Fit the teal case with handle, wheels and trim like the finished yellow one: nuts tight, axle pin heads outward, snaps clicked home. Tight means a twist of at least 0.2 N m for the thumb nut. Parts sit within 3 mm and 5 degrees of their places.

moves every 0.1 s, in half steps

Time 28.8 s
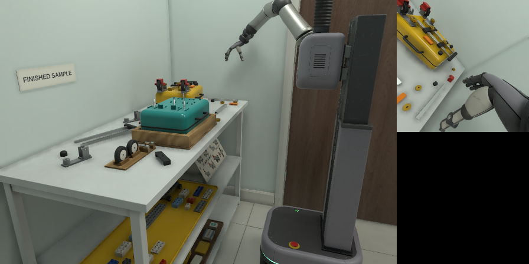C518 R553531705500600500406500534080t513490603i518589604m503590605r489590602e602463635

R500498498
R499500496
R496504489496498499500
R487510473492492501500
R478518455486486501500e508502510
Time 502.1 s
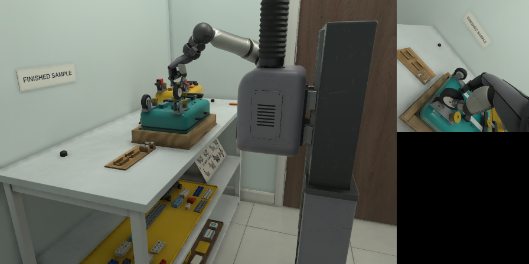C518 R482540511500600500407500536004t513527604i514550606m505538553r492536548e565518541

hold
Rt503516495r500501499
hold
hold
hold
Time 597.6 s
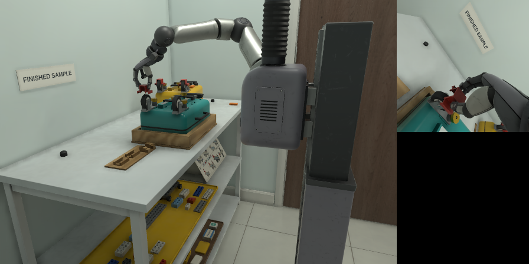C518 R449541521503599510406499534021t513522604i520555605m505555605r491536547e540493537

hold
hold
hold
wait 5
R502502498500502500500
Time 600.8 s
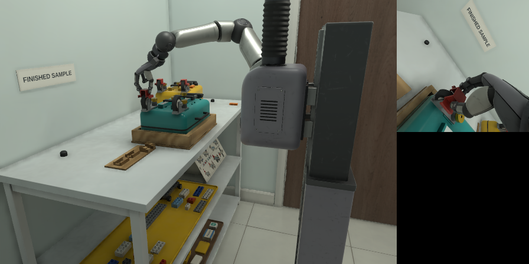C518 R450546522502599510406499535021t514522604i520555605m505555605r491536547e541493538

hold
hold
R500500498
R500502498
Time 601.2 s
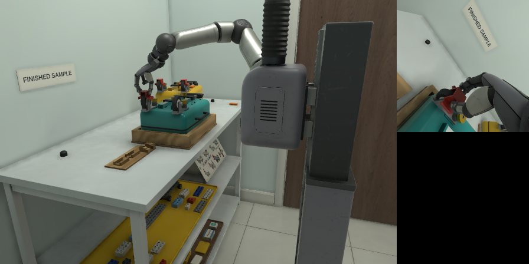C518 R450547522502599510406499534021t514522604i520555605m505555605r491536547e541494538

R498504498e497508506
R498504498
R500504498
hold
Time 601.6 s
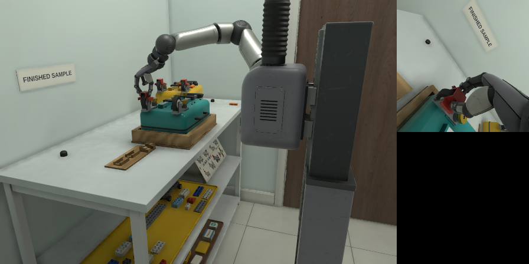C518 R450548522502599510406499534021t514522604i520555605m505555605r491536547e540495539

hold
hold
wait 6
Rt502527490i498486495m499488495
R500502498t502530488i498484494m499486494
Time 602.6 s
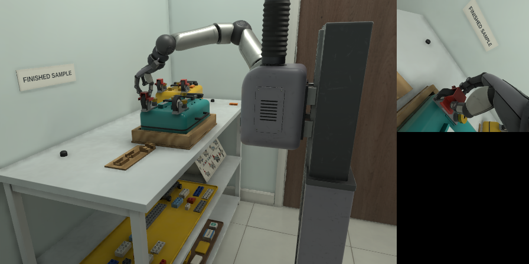C518 R450548522502599510406499534020t514522604i520555605m505555605r491536547e540495539

R500506498t503531487i497483494m499485494
R500514498
R500518498
R500524498
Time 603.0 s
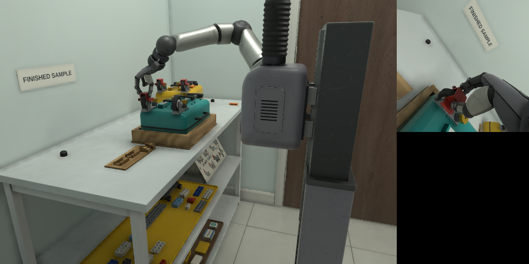C518 R450549521502600510406498534020t513523604i519555605m505555605r491536547e540495539

R500528498
R500532500
hold
hold
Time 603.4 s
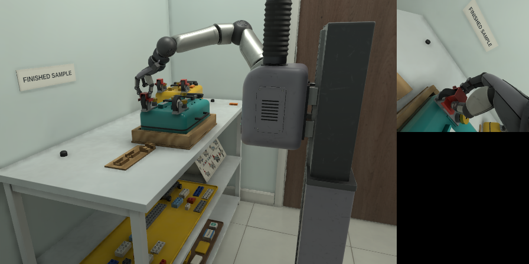C518 R450549521501599510406497534019t512523604i519555605m505555605r491536547e540495539

R500520500
R500508500
R500500500
R500492500
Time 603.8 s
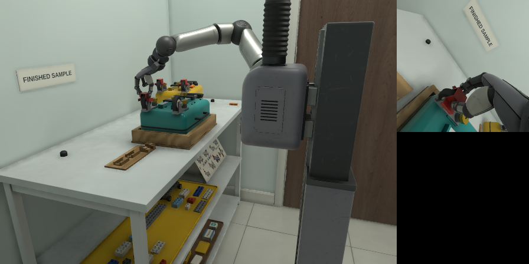C518 R450549521502600510406499534020t513523604i519555605m505555605r491536547e540495539

R500492500
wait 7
R503494496
hold
hold
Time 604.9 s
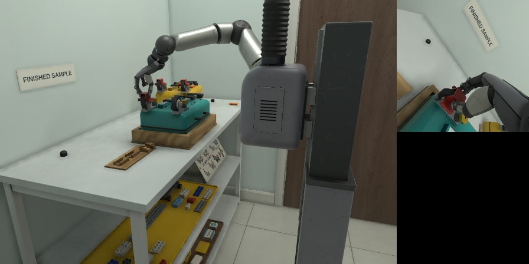C518 R450549522502599510406499534020t513523604i519555605m505555605r491536547e540495539

R501498496
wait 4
Rt502530487m500485493
hold
hold
Rt502522492i499488496m499489495
Rt500507498i500496499m500497499
Rt500499500i500501500m500501500
Rt500498500i500502500m500502500
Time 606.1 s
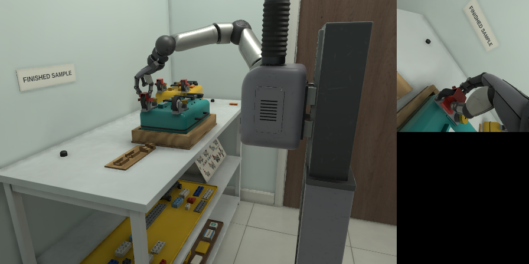C518 R450549522502599510406499534022t512522604i519556606m505556605r491536547e540494539

Rt500497500i500503500m500503500
Rt500496500i500504500m500504500
Rt500493500i500507500m500507500r500499504
Rt500495500r500498505
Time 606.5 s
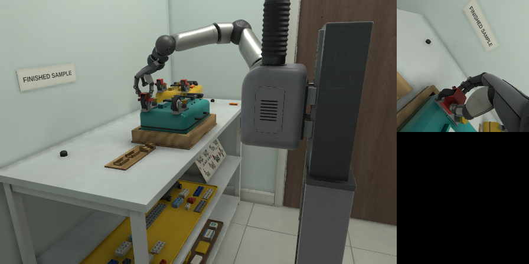C518 R450549521502599510406499534030t512518604i519560606m505560606r491536547e540494539

Rr500498506
Rr500499505
R500496498i501500500
R500480498
